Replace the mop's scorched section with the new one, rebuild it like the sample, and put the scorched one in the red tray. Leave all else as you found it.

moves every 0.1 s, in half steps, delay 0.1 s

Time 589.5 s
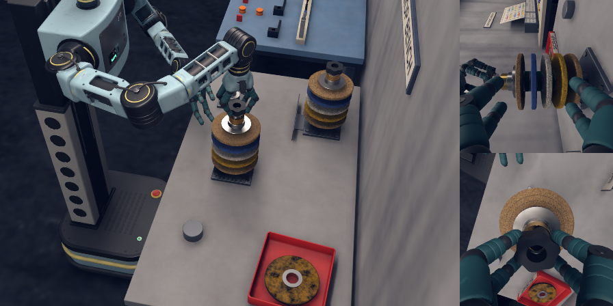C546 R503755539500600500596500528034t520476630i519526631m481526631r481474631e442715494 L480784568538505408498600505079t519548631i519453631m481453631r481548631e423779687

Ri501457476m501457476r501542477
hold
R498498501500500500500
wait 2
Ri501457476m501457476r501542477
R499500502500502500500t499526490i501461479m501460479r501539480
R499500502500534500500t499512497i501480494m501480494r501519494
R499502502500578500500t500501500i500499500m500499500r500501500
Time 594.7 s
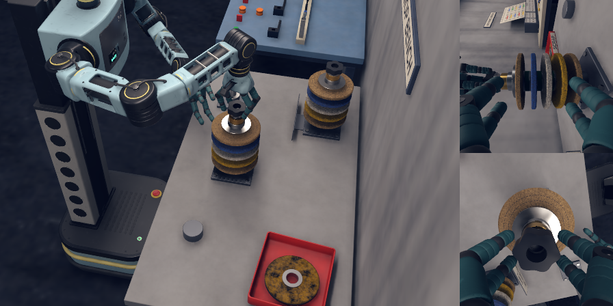C546 R503756539500600500408500540052t519466631i519534631m481534631r481466631e442713494 L480784568538505408498600505079t519548631i519453631m481453631r481548631e423779687

R498500501500364500500
R498500501500364500500
R498498499501364498500
R498498499501364498500e500498500
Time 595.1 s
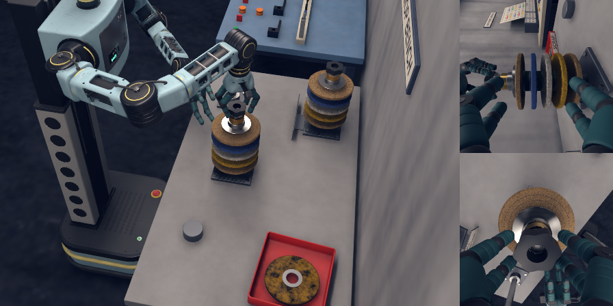C546 R503756539500600500409500458052t519466631i519534631m481534631r481466631e442714494 L480784568538505408498600505079t519548631i519453631m481453631r481548631e423779687

R498498499501364498500
R498498499500364500500
R498498499500366500500
R498500499500366500500
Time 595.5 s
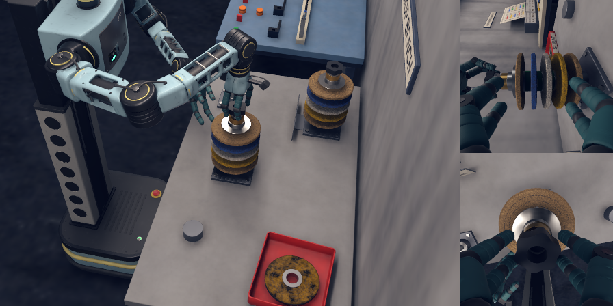C546 R503756539500600500470500405052t519466631i519534631m481534631r481466631e442714494 L480784568538505408498600505079t519548631i519453631m481453631r481548631e423779687

R496500499500364500500
R496500501500364500500
R498498501500364500500
R498498501500364500500
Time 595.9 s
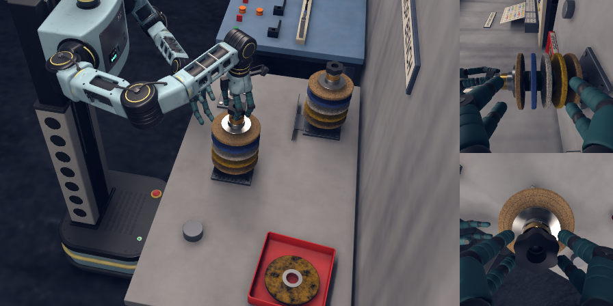C546 R503756539500600500550500413052t519466631i519534631m481534631r481466631e442715494 L480784568538505408498600505079t519548631i519453631m481453631r481548631e423779687

R498500499500364500500
R498500499500364500500
R498500499500366500500
R498498499500372500500
